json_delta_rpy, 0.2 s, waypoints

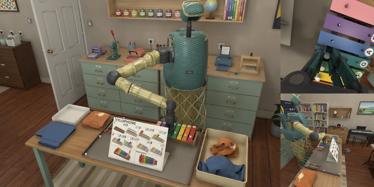R 535 -177 104, 0 0 -100, -94 33 0, 19. Base. Camera 2045 -275 1266, -87 -7 -48, -6 100 -5

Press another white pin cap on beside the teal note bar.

{"arm": {"position": {"x": 0.1, "y": -0.1, "z": -0.1}, "rotation": {"roll": -0.1, "pitch": -0.1, "yaw": 0.0}}, "base": {"forward": 0.0, "left": -0.1, "turn_left": 0.0}}
